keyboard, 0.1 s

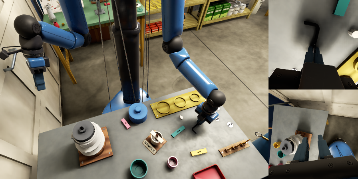R -399 485 400, -13 90 -40, -63 24 74, 27. L 339 807 384, 0 100 0, -60 0 80, 6. Base. Camera 1620, -3 80 60, 100 3 0

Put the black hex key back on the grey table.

L> z17
